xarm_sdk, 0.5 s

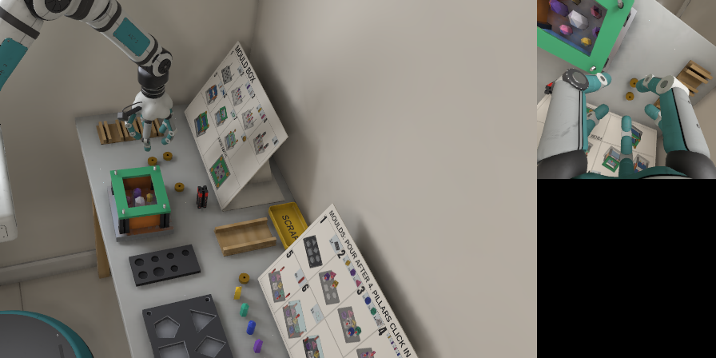R 534 256 150, 0 0 -100, 46 89 0, 66, tips 0 -49 147, 35 -11 147, 23 32 147, -21 29 147, -37 -12 147. Base. Camera 204 -952 1335, 36 60 -72, 92 -36 15
arm.set_servo_cartesian([534.0, 256.4, 149.9, -179.9, 0.0, 152.6])
arm.set_gripper_position(357)
arm.move_thumb(0.0, -48.5, 147.2)
arm.move_index(34.5, -11.0, 147.0)
arm.move_middle(22.9, 31.6, 147.2)
arm.move_ring(-21.2, 29.1, 146.9)
arm.move_little(-36.7, -11.5, 147.3)
base.move(0.0, 0.0, 0.0)

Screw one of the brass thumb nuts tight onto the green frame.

arm.set_servo_cartesian([546.5, 288.0, 99.0, -180.0, 0.1, 167.7])
arm.set_gripper_position(219)
arm.move_thumb(0.0, -32.3, 146.3)
arm.move_index(25.2, -8.1, 145.7)
arm.move_middle(16.0, 22.5, 146.3)
arm.move_ring(-15.6, 21.4, 146.1)
arm.move_little(-25.6, -8.0, 146.4)
base.move(-0.2, -0.2, 0.0)
